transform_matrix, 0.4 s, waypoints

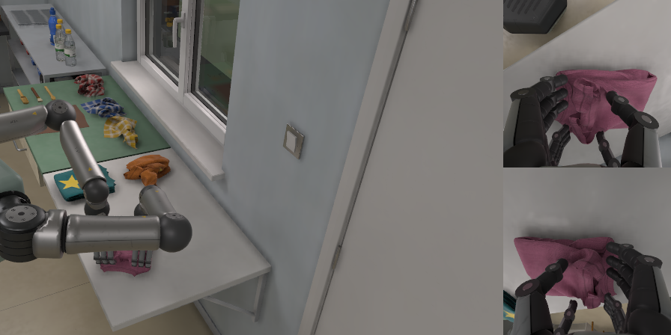R 508 -139 807, 11 19 -97, -73 -65 -21, 59, tips 0 -39 145, 23 37 147, 0 38 147, -23 38 147. L 430 -51 808, 21 8 -97, 73 65 21, 59, tips 0 39 145, 23 -38 146, 0 -38 147, -23 -38 147. Base. Camera -295 -1128 2049, 67 49 -55, 65 -75 12
right matrix: 0.677 -0.728 0.110 0.508 -0.733 -0.652 0.194 -0.139 -0.069 -0.212 -0.975 0.807; gripper: 0.059; thumb: 0.000 -0.039 0.145; index: 0.023 0.037 0.147; middle: 0.000 0.038 0.147; ring: -0.023 0.038 0.147
left matrix: -0.647 0.732 0.214 0.430 0.758 0.647 0.080 -0.051 -0.079 0.214 -0.974 0.808; gripper: 0.059; thumb: 0.000 0.039 0.145; index: 0.023 -0.038 0.146; middle: 0.000 -0.038 0.147; ring: -0.023 -0.038 0.147
base: 0.000 0.000 0.000

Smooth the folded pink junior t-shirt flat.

right matrix: 0.666 -0.745 0.049 0.508 -0.742 -0.654 0.148 -0.139 -0.078 -0.135 -0.988 0.807; gripper: 0.060; thumb: 0.000 -0.040 0.145; ring: -0.023 0.038 0.146
left matrix: -0.653 0.741 0.156 0.432 0.753 0.657 0.027 -0.052 -0.083 0.135 -0.987 0.807; gripper: 0.060; middle: 0.000 -0.038 0.146; ring: -0.023 -0.037 0.147
